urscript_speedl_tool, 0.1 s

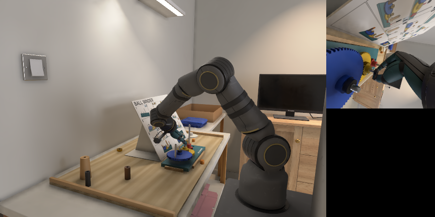R 100 298 945, 74 67 8, -11 0 99, 7, tips 12 25 105, 13 53 105, 6 37 56. Base. Camera 391, 0 15 99, 100 -1 0

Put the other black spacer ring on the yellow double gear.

speedl(in_tool([0.018, -0.004, 0.015, 0.00, 0.00, 0.00]), a=5)
rq_move(255)
set_thumb([0.000, 0.000, 0.000])
set_index([0.000, 0.000, 0.000])
set_middle([0.000, 0.000, 0.000])
set_base([0.000, 0.000, 0.00])
